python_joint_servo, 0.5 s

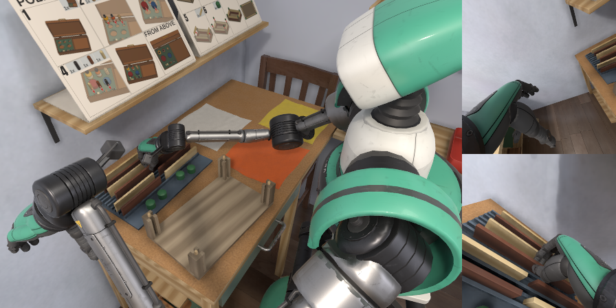R joints 47 12 -40 69 -2 -65 51, 673 -134 853, 17 -5 -98, 95 -25 18, 2, tips 15 38 124, 20 55 125, 5 56 125, -12 56 122, -28 53 109. L joints 48 41 -6 108 43 -106 17, 522 322 1111, 0 0 -100, -100 0 0, 96, tips 15 12 123, 21 -106 124, 4 -106 125, -13 -107 122, -28 -104 102. Torso joints 285. Base. Camera 146 525 1585, 25 -72 -65, -94 -33 0
right.servo_j([0.820, 0.218, -0.690, 1.211, -0.027, -1.138, 0.885])
right.gripper.move(0.002)
right.move_thumb(0.015, 0.038, 0.124)
right.move_index(0.020, 0.055, 0.125)
right.move_middle(0.005, 0.056, 0.125)
right.move_ring(-0.012, 0.056, 0.122)
right.move_little(-0.028, 0.053, 0.109)
left.servo_j([0.834, 0.712, -0.099, 1.891, 0.751, -1.846, 0.290])
left.gripper.move(0.096)
left.move_thumb(0.015, 0.012, 0.123)
left.move_index(0.021, -0.106, 0.124)
left.move_middle(0.004, -0.106, 0.125)
left.move_ring(-0.013, -0.107, 0.122)
left.move_little(-0.028, -0.104, 0.102)
torso.move(0.285)
base.move(0.000, 0.000, 0.000)

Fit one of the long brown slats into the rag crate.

right.servo_j([0.846, 0.226, -0.667, 1.275, -0.002, -1.217, 0.850])
right.gripper.move(0.000)
right.move_thumb(0.019, 0.068, 0.111)
right.move_index(0.019, 0.039, 0.118)
right.move_middle(0.005, 0.047, 0.121)
right.move_ring(-0.012, 0.051, 0.120)
right.move_little(-0.027, 0.053, 0.109)
